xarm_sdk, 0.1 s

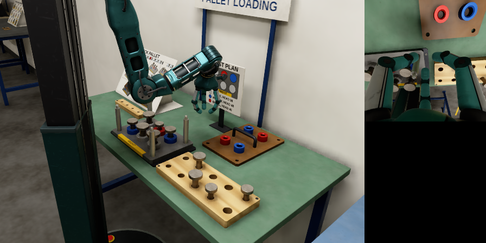R 374 159 994, 0 0 -100, 2 -100 0, 32, tips 0 -24 152, 21 12 152, -21 12 152. Base. Camera 224 -992 1511, 5 89 -45, 100 -4 1
arm.set_servo_cartesian([373.6, 159.5, 993.6, 180.0, 0.2, 1.2])
arm.set_gripper_position(181)
arm.move_thumb(0.0, -23.8, 152.4)
arm.move_index(21.0, 12.2, 152.5)
arm.move_middle(-20.9, 12.0, 152.2)
base.move(0.0, 0.0, 0.0)

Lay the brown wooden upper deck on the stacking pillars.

arm.set_servo_cartesian([399.3, 150.0, 971.8, 179.9, -0.1, -8.1])
arm.set_gripper_position(183)
arm.move_thumb(0.0, -24.1, 152.5)
arm.move_index(20.3, 12.0, 152.6)
arm.move_middle(-20.8, 12.4, 152.2)
base.move(0.1, 0.0, 0.0)
